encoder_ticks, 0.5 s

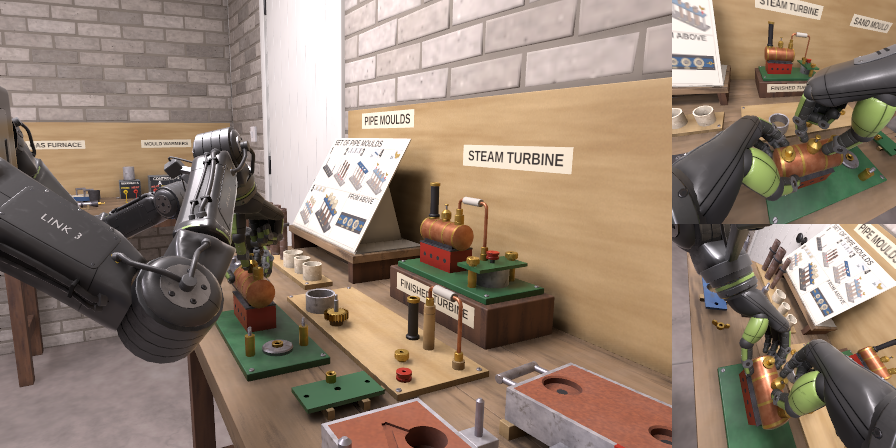R joints 51 17 -49 111 45 -89 19, 457 14 977, 1 0 -100, 70 72 1, 11, tips 16 30 124, 15 66 125, 7 45 70, -9 41 62, -22 40 56. L joints 25 38 -36 121 40 -58 68, 458 57 939, 1 -69 -72, -100 -1 0, 44, tips 15 -16 124, 21 -74 125, 4 -76 126, -13 -69 122, -27 -71 109. Torso joints 440. Camera 252 -819 1196, 40 90 -18, 91 -41 -1
2632,2246,1494,3306,2556,1036,2268,11,16,30,124,15,66,125,7,45,70,-9,41,62,-22,40,56,2333,2479,1634,3426,2505,1388,2819,44,15,-16,124,21,-74,125,4,-76,126,-13,-69,122,-27,-71,109,440

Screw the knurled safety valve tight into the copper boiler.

2633,2246,1494,3305,2555,1035,2269,0,4,39,124,28,56,125,7,45,70,-10,41,62,-21,40,56,2333,2479,1634,3426,2506,1388,2818,29,16,-30,122,20,-66,124,4,-70,124,-12,-68,122,-27,-71,109,440
